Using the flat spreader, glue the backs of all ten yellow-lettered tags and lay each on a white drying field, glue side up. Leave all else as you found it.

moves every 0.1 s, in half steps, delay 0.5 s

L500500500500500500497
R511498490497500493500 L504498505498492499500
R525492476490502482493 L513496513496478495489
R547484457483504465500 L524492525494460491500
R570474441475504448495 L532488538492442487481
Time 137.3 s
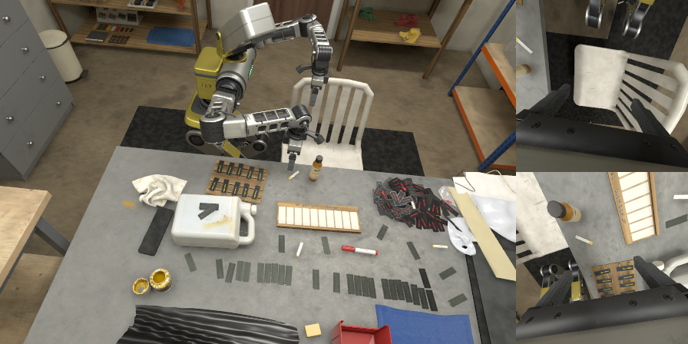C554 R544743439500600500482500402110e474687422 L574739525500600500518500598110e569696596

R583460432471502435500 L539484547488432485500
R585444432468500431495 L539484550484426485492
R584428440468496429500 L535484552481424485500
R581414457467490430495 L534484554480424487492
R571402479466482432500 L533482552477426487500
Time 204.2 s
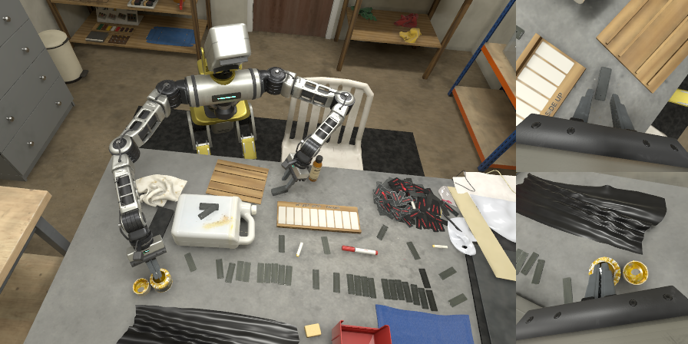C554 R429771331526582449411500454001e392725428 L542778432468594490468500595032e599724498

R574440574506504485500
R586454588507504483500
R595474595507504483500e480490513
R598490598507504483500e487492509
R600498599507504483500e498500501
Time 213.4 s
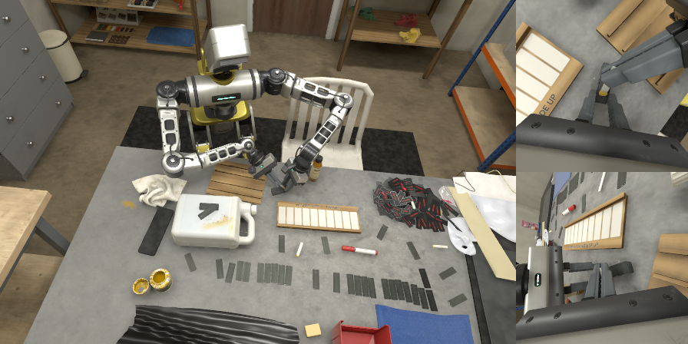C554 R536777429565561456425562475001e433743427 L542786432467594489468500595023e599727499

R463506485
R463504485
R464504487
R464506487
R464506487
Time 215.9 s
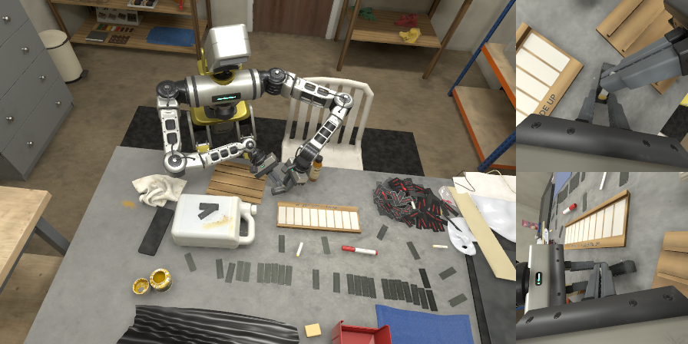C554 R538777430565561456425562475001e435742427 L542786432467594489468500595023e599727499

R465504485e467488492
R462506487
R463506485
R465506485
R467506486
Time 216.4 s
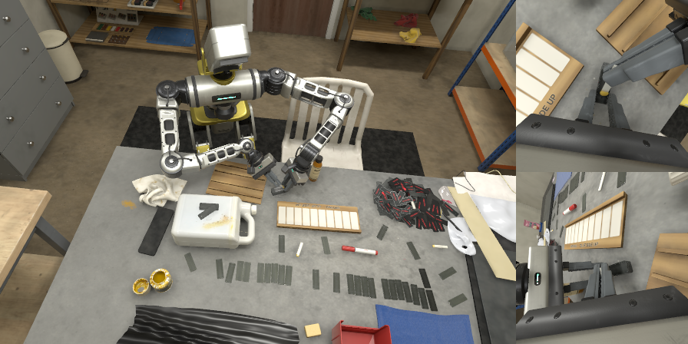C554 R534777429567560456427563475001e430743426 L542786432467594489468500595023e599727499

R472506490
R478506491
hold
hold
hold
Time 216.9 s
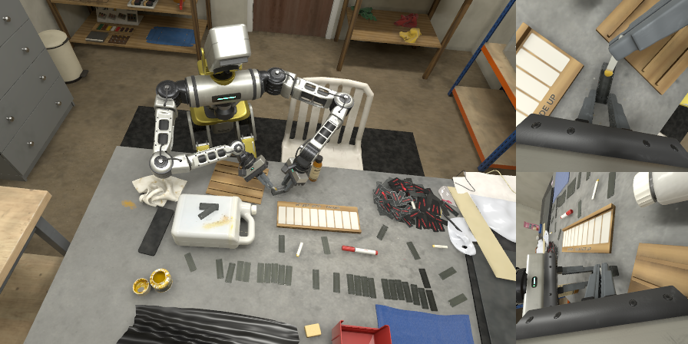C554 R526777426567560457427563475001e421742425 L542786432467594489468500595023e599727499

R490484493
R483460489500500506500e491460489 L502498499
R476428476498498508500e484432485 L505482497500498500500
R465410464497498512500 L511466491500494500500
R458396458495498515500 L531472472500484500500
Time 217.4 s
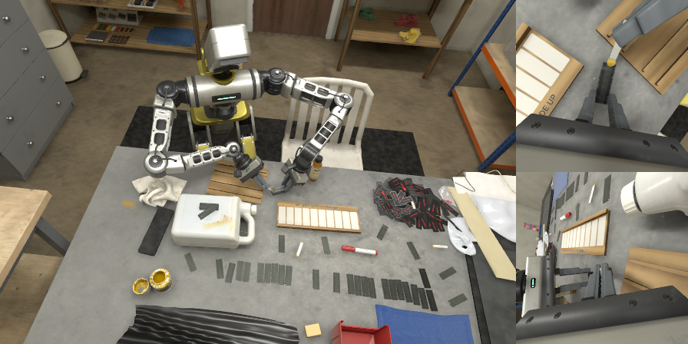C554 R522777425567560457427563475001e417742425 L542786432467594489468500595023e599727499

R455392455495496515500 L556488452501470498500
R452404450495496515500e457422506 L584498435501456498500e499500498
R445420446494496513500e455436512 L604502422501446498500e497496489
R437446438494496513500 L617504422502440499500e494490484
R428472426496496513500 L624502426501436498500
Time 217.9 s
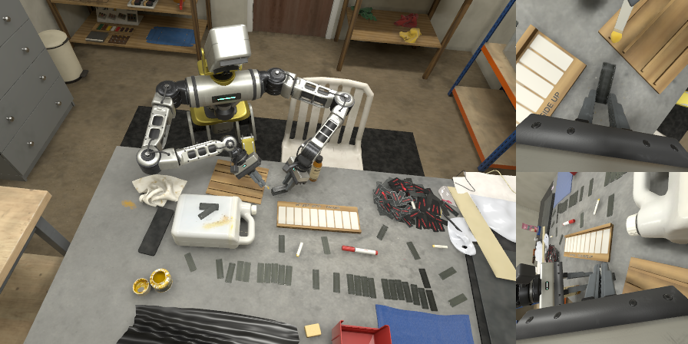C554 R517763420563564456423558474001e413730423 L543782431467594489466500594023e599726499

R419488415496498513500 L631502437501434496500
R412498411495496515500 L635504446501436496500
R406502408495496515500 L635502459501438496500
R407504406494496515500 L629502474501442498500
R407504406494496515500e468500518 L602502486501456498500
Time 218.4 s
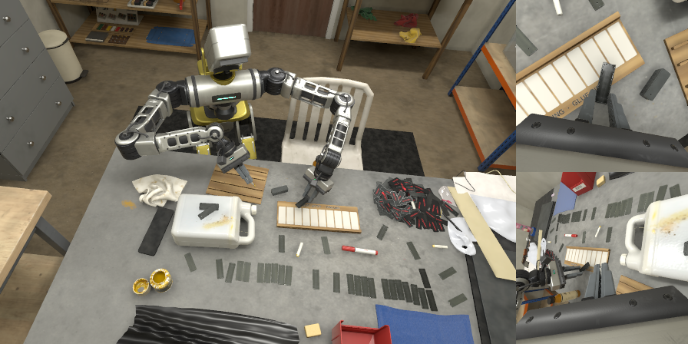C554 R502740406556570455417546468001e400712425 L567781414475594478430498572023e598725496

R407502406493496517500e477496514 L570502496501470496500
R404500407493496517500e485498510 L536502498
R406502408495496515500e498502501 L513500500500496500500
R408504408495498515500e505498497
R412512411494498515500
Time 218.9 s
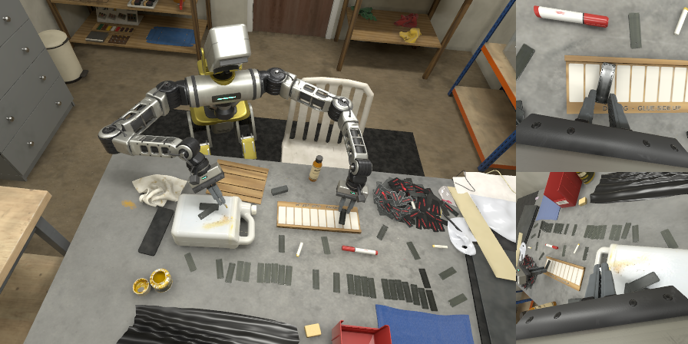C554 R478739381548575454413533463001e386713431 L603782402492595470402498521023e595725489

R418530417493496517500
R423552423493496517500
R433570430494496515500
R442576441494496513500
R457564456495498511500
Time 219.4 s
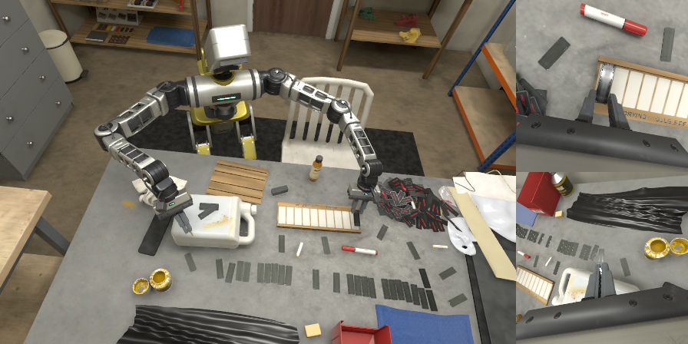C554 R453740355539579452411519459001e383713433 L613782401497595470400499507023e594725487

R473546471495500509500
R488524486
R497508497499500502500
hold
hold
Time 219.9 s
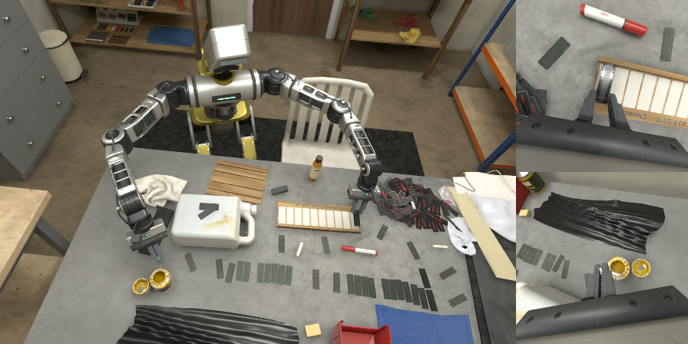C554 R433754335530581449411505455001e388718429 L613782401497595470400499508023e594725487

R501514498 L499514502
R501530498 L498528501
R503548497 L498532501
R503554497e507518498 L498524501
R502548499e504514499 L500514500
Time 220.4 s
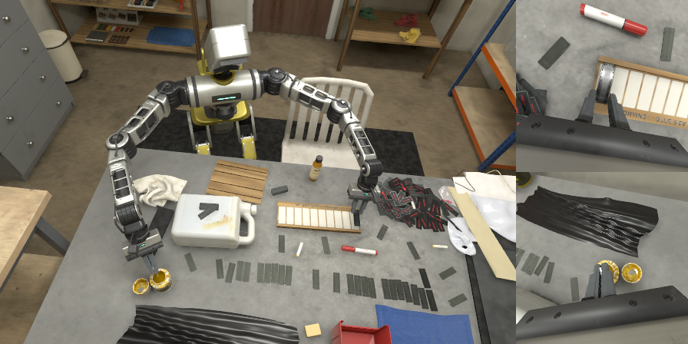C554 R429760332527581448411500454001e390721428 L613782401497595470400499508023e594725487

R502536499498498499500 L500504500498498499510
R500520500 L500500500500498500507
L502500501
R500498500 L500500500
hold
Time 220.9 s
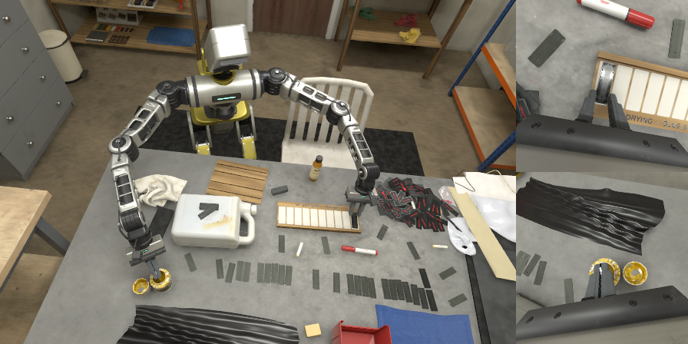C554 R429771331527581448411500454001e391724428 L612788402497595470400499508023e594727487

hold
R500498500 L500498500
L495482503501502498500
R500496500 L486466506498506499500
L462470516498518499500
L436484527499530502500
